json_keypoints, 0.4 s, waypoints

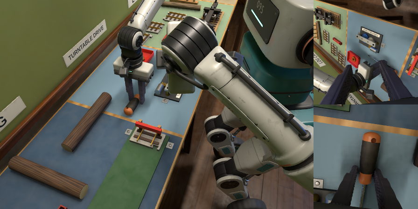R 520 12 816, 0 0 -100, 92 -40 0, 35. L 401 177 1088, 0 -71 -71, 0 71 -71, 56. Base. Camera 450 640 1455, -1 -68 -73, -100 3 -2
{"right": {"points": [519.9, 11.9, 935.7, 495.1, 23.0, 815.6, 545.3, 0.9, 815.7]}, "left": {"points": [400.8, 262.2, 1172.9, 401.0, 204.3, 1061.1, 400.8, 150.4, 1114.9]}, "base": [0.0, 0.0, 0.000]}

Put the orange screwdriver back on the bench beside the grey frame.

{"right": {"points": [519.9, 11.9, 943.9, 487.4, 26.4, 823.8, 552.9, -2.4, 823.9]}, "left": {"points": [400.5, 262.1, 1173.0, 400.7, 204.2, 1061.2, 400.5, 150.4, 1115.1]}, "base": [0.1, 0.2, 0.001]}
